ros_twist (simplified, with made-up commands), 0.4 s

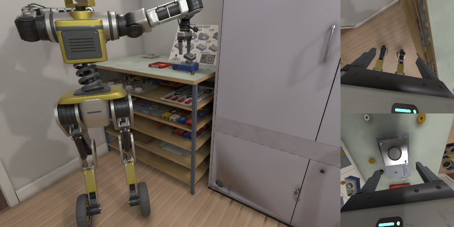R 269 -557 969, 0 1 -100, -69 72 0, 97. L 403 -1 1003, 0 0 -100, 0 -100 0, 110. Base. Camera -1044 -118 1156, 88 -22 -41, -26 -97 -3

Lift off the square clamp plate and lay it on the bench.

right_twist: {linear: {x: -0.042, y: -0.044, z: -0.042}, angular: {x: 0.00, y: 0.00, z: -0.15}}
right_gripper: {position: 0.097}
left_twist: {linear: {x: 0.000, y: 0.000, z: 0.000}, angular: {x: 0.00, y: 0.00, z: 0.00}}
left_gripper: {position: 0.110}
cmd_vel: {linear: {x: 0.000, y: 0.000}, angular: {z: 0.000}}
